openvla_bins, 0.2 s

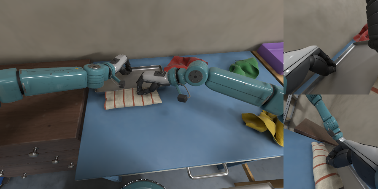R 0 -8 543, -42 56 71, -83 -56 -5, 0, tips 15 46 123, 22 54 125, 4 49 124. L -63 -117 643, 31 23 92, -24 96 -15, 0, tips 14 -39 124, 22 -48 125, 4 -50 125. Base. Head -6 54. Camera 1261, 0 -58 -81

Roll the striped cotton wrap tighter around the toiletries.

128 128 128 128 128 128 0 128 128 128 128 128 128 128 128 128 128 125 130 128 128 128 0 128 128 128 128 128 128 128 128 128 128 128 128 128 128
